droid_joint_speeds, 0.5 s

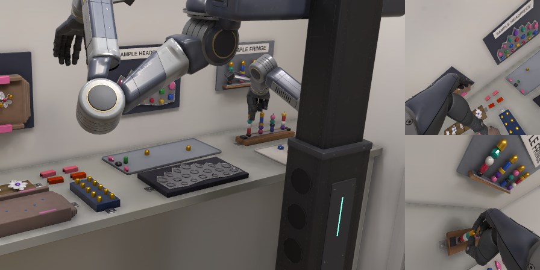R joints 57 13 -70 113 -18 -91 47, 450 -244 900, 3 -2 -100, 80 -60 4, 3, tips 17 33 106, 18 59 108, 7 44 65, -9 40 58, -21 41 53. L joints 91 69 -43 116 79 -104 10, 355 401 1149, 0 0 -100, -100 0 0, 96, tips 15 12 123, 21 -106 124, 4 -106 125, -13 -107 122, -28 -104 102. Torso joints 625. Base. Camera -941 947 1434, 77 -55 -31, -57 -82 6

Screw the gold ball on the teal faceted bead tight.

[-0.63, 0.31, 0.29, -0.28, -0.08, -0.62, 0.92, 0.91, -0.002, -0.017, 0.007, -0.004, 0.023, 0.008, 0.000, 0.000, 0.003, 0.000, 0.000, 0.000, -0.001, -0.001, 0.002, 0.00, 0.00, 0.00, 0.00, 0.00, 0.00, 0.00, 0.00, 0.000, 0.000, 0.000, 0.000, 0.000, 0.000, 0.000, 0.000, 0.000, 0.000, 0.000, 0.000, 0.000, 0.000, 0.000, 0.000, 0.000, 0.000, 0.000]
